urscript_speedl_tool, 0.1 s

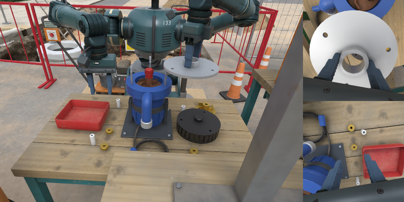R -162 321 571, 0 100 0, -100 0 -7, 46. L 137 220 598, -1 100 0, 54 0 84, 56. Base. Camera 1260, 1 53 85, 100 -3 0

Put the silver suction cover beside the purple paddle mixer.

speedl(in_tool([-0.095, -0.097, -0.220, 0.00, 0.01, 1.83]), a=5) # right
rq_move(148) # right
speedl(in_tool([-0.241, 0.013, 0.141, 0.00, 0.00, 0.00]), a=5) # left
rq_move(149) # left
set_base([0.000, 0.000, 0.00])
